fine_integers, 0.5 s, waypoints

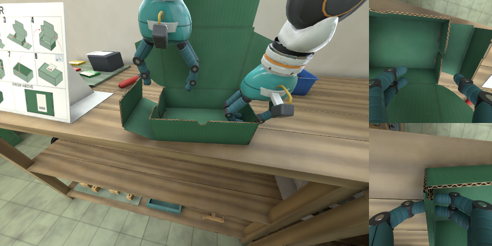R 450 -127 33, 21 4 -98, -1 100 4, 9, tips 0 -13 128, 12 13 130, -12 13 131. L 489 68 120, 21 7 -98, -4 100 7, 84, tips 0 51 146, 12 -50 147, -12 -50 147. Base. Head 4 40. Camera 192 6 240, 76 5 -65, 7 -100 0
45048,-12737,3283,-64,29318,535,864,0,-1262,12770,1152,1344,13016,-1151,1281,13099,48860,6756,11959,-475,29312,1043,8365,0,5093,14586,1152,-4994,14656,-1152,-4969,14651,0,0,0,716,7046

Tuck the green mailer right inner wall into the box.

45041,-12750,3247,-64,29324,548,0,0,77,11877,1151,147,12324,-1152,-47,12311,49489,690,10843,-1293,29859,-3210,8381,0,5097,14577,1151,-4986,14648,-1151,-4912,14621,-6,9,2,708,7029
